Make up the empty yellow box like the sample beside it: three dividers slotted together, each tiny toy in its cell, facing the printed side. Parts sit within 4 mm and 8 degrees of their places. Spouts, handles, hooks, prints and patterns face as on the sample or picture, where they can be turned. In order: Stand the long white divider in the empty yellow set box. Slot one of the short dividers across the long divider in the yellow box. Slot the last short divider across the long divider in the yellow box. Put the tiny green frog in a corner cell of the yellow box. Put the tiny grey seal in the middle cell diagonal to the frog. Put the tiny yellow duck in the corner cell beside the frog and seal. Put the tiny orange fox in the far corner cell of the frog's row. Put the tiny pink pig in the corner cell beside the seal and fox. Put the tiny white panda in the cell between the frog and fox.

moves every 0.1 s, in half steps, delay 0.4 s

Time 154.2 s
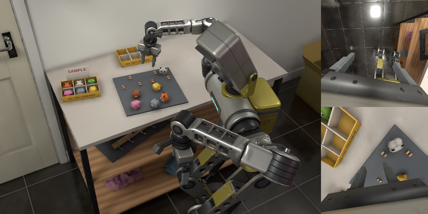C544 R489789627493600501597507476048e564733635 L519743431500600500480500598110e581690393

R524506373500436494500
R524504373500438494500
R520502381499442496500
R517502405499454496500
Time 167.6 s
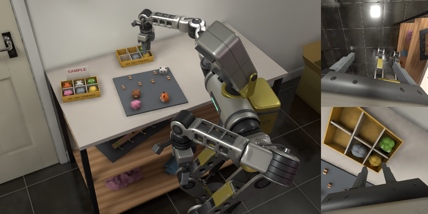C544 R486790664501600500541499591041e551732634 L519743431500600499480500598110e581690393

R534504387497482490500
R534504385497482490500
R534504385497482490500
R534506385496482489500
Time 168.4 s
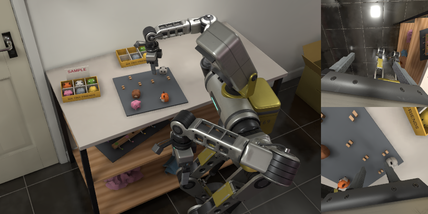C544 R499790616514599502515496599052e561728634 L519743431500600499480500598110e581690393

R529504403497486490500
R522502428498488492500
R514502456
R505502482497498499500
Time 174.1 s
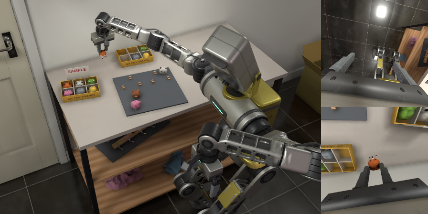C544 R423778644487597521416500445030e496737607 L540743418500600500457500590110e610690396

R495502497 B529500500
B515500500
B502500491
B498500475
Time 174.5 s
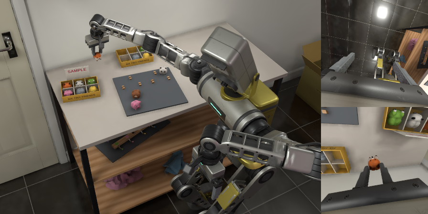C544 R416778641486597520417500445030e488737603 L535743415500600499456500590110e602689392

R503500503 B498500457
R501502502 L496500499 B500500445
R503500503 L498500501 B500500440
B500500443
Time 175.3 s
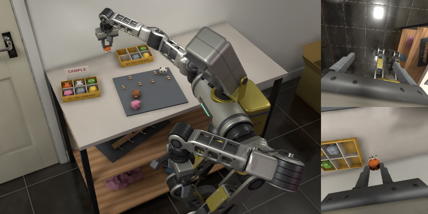C544 R439778666490597523408500461030e507737617 L513743421500600500473500596110e575689388

R497500497
hold
hold
hold
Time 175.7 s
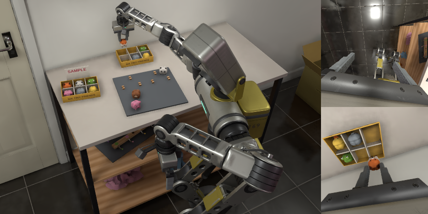C544 R451778675492597523405500468030e513737620 L507743426500600499481501598110e569689388

R499506498
R497532497
R494560495
R494572495500498500500
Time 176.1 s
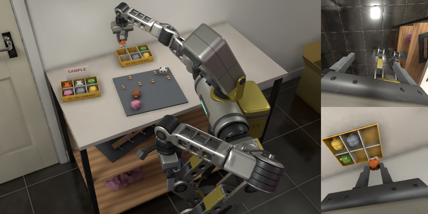C544 R451778675492597523405500468030e513737620 L508743426500600499480500598110e569689388

R499568496
R500550500
R500530500
hold
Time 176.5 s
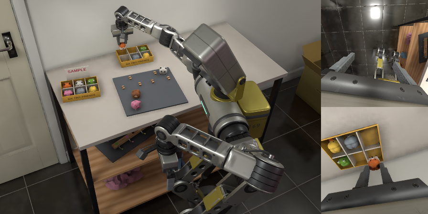C544 R450787674492597523405500467030e514740621 L508743426500600500480500598110e569689388

R500502500
hold
hold
hold
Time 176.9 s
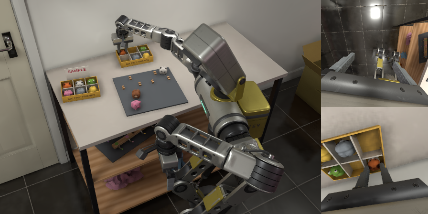C544 R450797674492597523406500467030e514742621 L508743426500600500480500598110e569689388

hold
R500500500500500500513
hold
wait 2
R500484500
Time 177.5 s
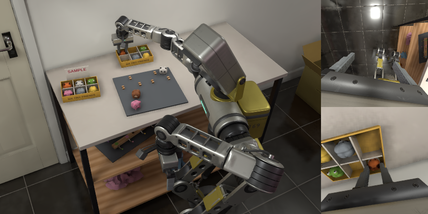C544 R450796674492597523406500467031e514742621 L508743426500600500480500598110e569689388

R500452500
R505440482498506501500
R513458448495518504500
R519480421493526504500
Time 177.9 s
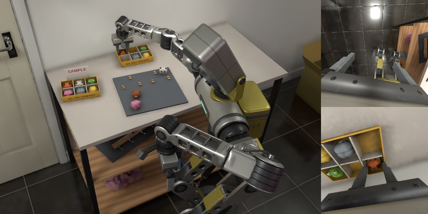C544 R450795674492597523406500467043e514742621 L508743426500600500480500598110e569689388

R526494400491532505500
R527504385489536504508
R530508380489538504500
R528510380489538504500
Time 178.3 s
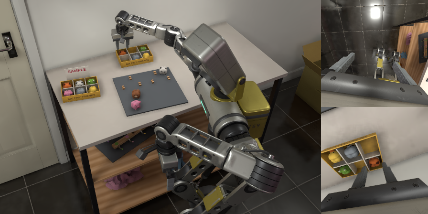C544 R452786664492597521403497478043e523738625 L508743426500600500480500598110e569689388

R529510382489538504500
R528510380488540502500
R530508380488540502500
R528508380488538502500
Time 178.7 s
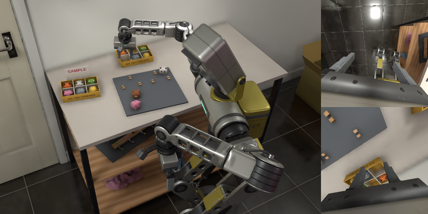C544 R458787639494598517400493505051e533733628 L508743426500600500480500598110e569689388

R529508382490538501500
R528508380490538501500
R528508380489538499500
R529508382489540499500
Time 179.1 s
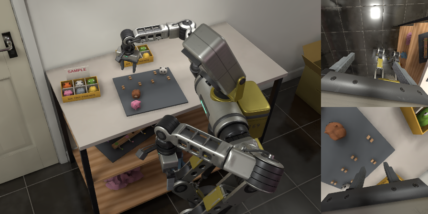C544 R464788613496599511406493534051e535732628 L508743426500600499480500598110e569689388

R527508385491540499500
R526506394491536499500
R520504416493528498500
R512502444496518499500e470510490
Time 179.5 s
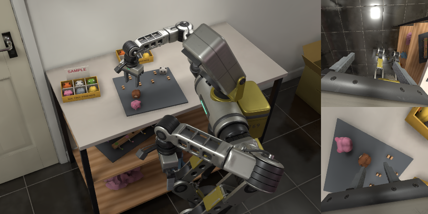C544 R470790588498600505420496559051e530735627 L508743426500600499480500598110e569689388

R504502474497508499500
R502500493
hold
hold
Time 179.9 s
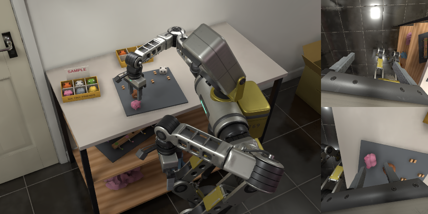C544 R474791569500600501434499575051e521740624 L508743426500600500480500598110e569689388

R500514500500504500500
R500528500500506500500
R498534501
R498530501498502501500
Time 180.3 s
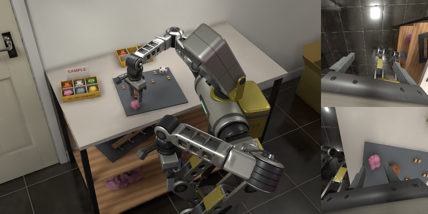C544 R474791568500600500434500575051e520740624 L508743426500600500480500598110e569689388

R499518498
R500508500501500502478
hold
R500500500500500500500
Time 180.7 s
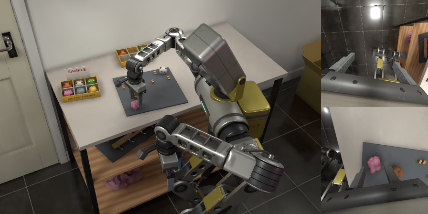C544 R474797568500600500437500577051e521741624 L508743426500600500480500598110e569689388

hold
R500494500
R500470500
R499444504
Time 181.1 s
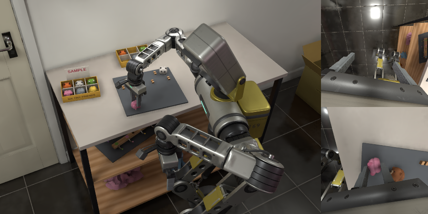C544 R474798568500600500437500577033e521741624 L508743426500600500480500598110e569689388

R496428526500504500500
R488430556500506500500
R481456588500510500500
R475486608501512497500
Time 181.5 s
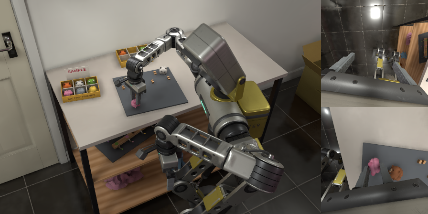C544 R474792569500600500437500577030e521740624 L508743426500600500480500598110e569689388

R474500619502514499500
R474502619500514500500
R475502621500512500500
R472502620500512500500
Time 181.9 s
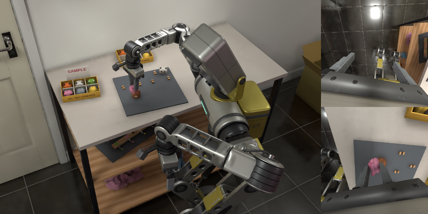C544 R471782586500600500442500582030e529735627 L508743426500600500480500598110e569689388

R472502620502514499500
R474500619503514501500
R474500619503512501500
R472502620502512499500
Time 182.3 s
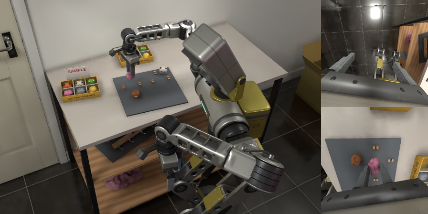C544 R465783612500600499451501587030e535732628 L508743426500600500480500598110e569689388

R471508616502512499500
R473512609503512501500
R479514588503510501500
R483516562502508499500
